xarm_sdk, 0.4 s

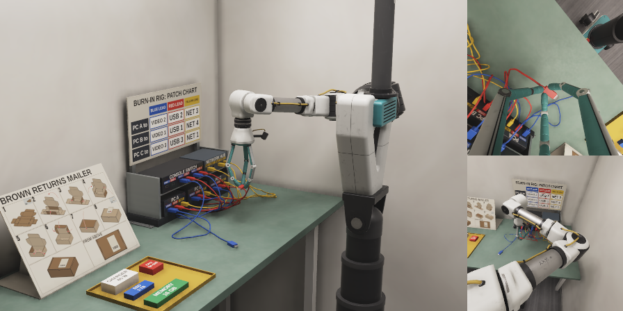R 512 -190 155, -1 4 -100, -24 97 4, 10, tips 0 -10 199, 15 6 202, -8 3 200. Base. Camera -510 1583 781, 50 -83 -25, -86 -51 0
arm.set_servo_cartesian([512.3, -190.1, 155.5, 177.5, 0.0, -166.0])
arm.set_gripper_position(50)
arm.move_thumb(0.0, -9.9, 198.9)
arm.move_index(14.6, 5.8, 202.1)
arm.move_middle(-8.4, 3.2, 200.3)
base.move(0.0, 0.0, 0.0)

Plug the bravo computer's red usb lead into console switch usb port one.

arm.set_servo_cartesian([568.7, -152.7, 173.2, 177.4, 0.2, -205.1])
arm.set_gripper_position(0)
arm.move_thumb(0.0, -5.4, 197.3)
arm.move_index(-9.9, -2.3, 193.4)
arm.move_middle(12.3, 0.4, 192.6)
base.move(0.0, -0.1, 0.0)
